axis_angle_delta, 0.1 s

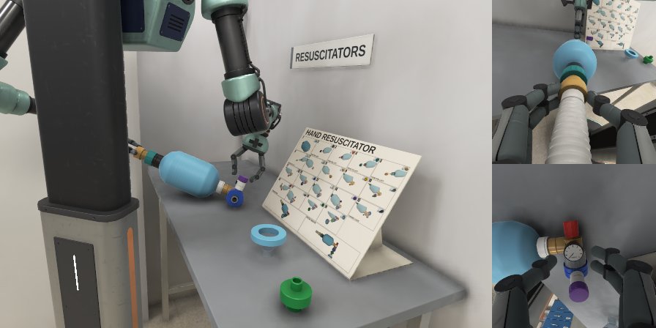R 325 -251 91, -22 27 -94, 12 -95 -30, 48, tips 0 -33 145, 12 32 146, -12 31 146. L 243 118 152, 14 -87 -48, -94 -27 20, 32, tips 0 24 144, 12 -25 146, -12 -24 145. Base. Camera -660 -511 396, 94 24 -25, 26 -96 4

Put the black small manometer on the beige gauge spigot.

right position: -0.3 -0.2 0.5; rotation: -0.06 -0.67 -0.74 0.7; gripper: 4.8; thumb: 0.0 -0.1 0.0; index: 0.0 0.0 0.0; middle: 0.0 0.0 0.0
left position: 0.0 0.0 0.0; rotation: -0.14 -0.85 -0.51 0.2; gripper: 1.7; thumb: 0.0 -3.9 -2.1; index: 0.0 3.3 -1.5; middle: 0.0 3.1 -1.4
base: 0.0 0.0 0.0
